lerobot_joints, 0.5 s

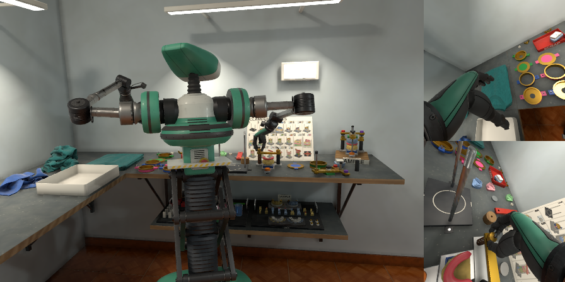R joints 84 110 -96 119 109 -42 -39, 359 -409 106, 0 0 -100, 81 59 0, 17, tips 16 33 123, 25 65 125, 6 64 124, -10 40 60, -21 39 54. L joints 83 95 -49 130 87 -82 37, 398 333 335, 0 1 -100, -100 -1 0, 96, tips 15 12 123, 21 -106 124, 4 -106 125, -13 -107 122, -28 -104 102. Torso joints 265. Base. Camera -1461 141 523, 97 -14 -19, -15 -99 -3
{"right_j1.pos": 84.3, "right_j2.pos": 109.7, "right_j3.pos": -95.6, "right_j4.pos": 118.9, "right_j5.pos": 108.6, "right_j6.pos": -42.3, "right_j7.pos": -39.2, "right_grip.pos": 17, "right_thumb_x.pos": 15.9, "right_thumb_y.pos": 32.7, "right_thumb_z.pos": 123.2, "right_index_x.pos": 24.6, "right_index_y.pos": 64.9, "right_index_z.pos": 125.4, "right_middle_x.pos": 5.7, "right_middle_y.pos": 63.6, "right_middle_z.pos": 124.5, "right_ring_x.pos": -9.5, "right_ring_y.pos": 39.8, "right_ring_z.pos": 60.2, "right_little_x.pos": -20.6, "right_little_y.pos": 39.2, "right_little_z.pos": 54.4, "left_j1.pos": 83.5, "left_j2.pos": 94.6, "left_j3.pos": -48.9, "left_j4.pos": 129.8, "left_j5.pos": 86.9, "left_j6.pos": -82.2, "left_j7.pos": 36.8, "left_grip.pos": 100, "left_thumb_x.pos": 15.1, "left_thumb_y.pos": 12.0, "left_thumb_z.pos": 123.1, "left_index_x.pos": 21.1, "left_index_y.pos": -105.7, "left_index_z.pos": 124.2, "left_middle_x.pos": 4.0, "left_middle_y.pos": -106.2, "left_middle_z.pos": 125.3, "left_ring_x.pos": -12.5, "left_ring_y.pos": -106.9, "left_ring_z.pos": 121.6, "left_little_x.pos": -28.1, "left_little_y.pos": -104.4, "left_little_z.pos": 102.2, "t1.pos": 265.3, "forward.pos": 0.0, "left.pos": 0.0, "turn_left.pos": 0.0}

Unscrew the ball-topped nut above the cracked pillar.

{"right_j1.pos": 87.3, "right_j2.pos": 91.0, "right_j3.pos": -94.9, "right_j4.pos": 96.1, "right_j5.pos": 126.7, "right_j6.pos": -78.7, "right_j7.pos": -97.5, "right_grip.pos": 2, "right_thumb_x.pos": 16.0, "right_thumb_y.pos": 48.9, "right_thumb_z.pos": 118.1, "right_index_x.pos": 22.5, "right_index_y.pos": 52.7, "right_index_z.pos": 121.5, "right_middle_x.pos": 5.7, "right_middle_y.pos": 54.8, "right_middle_z.pos": 121.5, "right_ring_x.pos": -9.5, "right_ring_y.pos": 40.8, "right_ring_z.pos": 57.1, "right_little_x.pos": -20.9, "right_little_y.pos": 40.2, "right_little_z.pos": 51.6, "left_j1.pos": 83.5, "left_j2.pos": 94.7, "left_j3.pos": -48.9, "left_j4.pos": 129.8, "left_j5.pos": 86.9, "left_j6.pos": -82.2, "left_j7.pos": 36.8, "left_grip.pos": 100, "left_thumb_x.pos": 15.1, "left_thumb_y.pos": 12.0, "left_thumb_z.pos": 123.1, "left_index_x.pos": 21.1, "left_index_y.pos": -105.7, "left_index_z.pos": 124.2, "left_middle_x.pos": 4.0, "left_middle_y.pos": -106.2, "left_middle_z.pos": 125.3, "left_ring_x.pos": -12.5, "left_ring_y.pos": -106.9, "left_ring_z.pos": 121.6, "left_little_x.pos": -28.1, "left_little_y.pos": -104.4, "left_little_z.pos": 102.2, "t1.pos": 265.4, "forward.pos": 0.0, "left.pos": -0.2, "turn_left.pos": 0.0}
